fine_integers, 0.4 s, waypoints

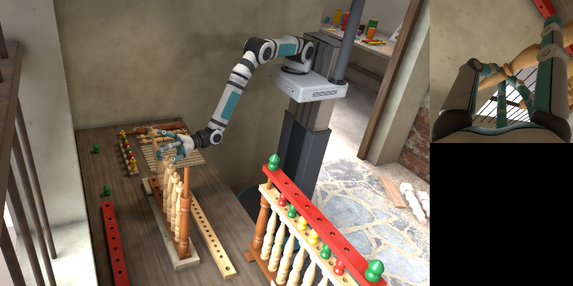R 852 284 231, 98 15 -10, -12 94 31, 20, tips 0 -21 146, 99 -33 140, 10 14 145, -9 14 145, -93 -31 144. Base. Camera 1140 1407 1004, -36 -77 -52, -92 38 7
85224,28429,23146,1327,16771,3525,2015,0,-2096,14569,9927,-3263,14036,998,1363,14515,-863,1391,14467,-9330,-3066,14367,0,0,0

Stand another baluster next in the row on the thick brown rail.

84413,32543,22860,-2052,16195,3842,1915,0,1304,11869,10026,-3282,13979,1533,-1043,13401,-1764,-1109,13468,-9361,-3085,14344,1,-7,-3
